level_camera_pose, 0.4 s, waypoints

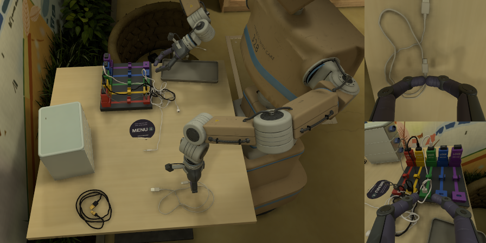R -87 1020 985, -78 55 -28, -23 17 96, 23, tips 0 -20 147, 0 20 147. L 47 1085 503, 1 100 0, -15 0 99, 0, tips 0 8 130, 0 -7 131. Base. Camera 1124, 1 82 57, 100 -1 0
R478755496422555472477517596023t500500500i500500500 L512771376501600500485500599000t500500500i500500500 B500500500

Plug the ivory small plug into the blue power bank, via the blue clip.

R478755496422555472477516596023i500501500 L524768394500600500531500595000t500490493i500518487
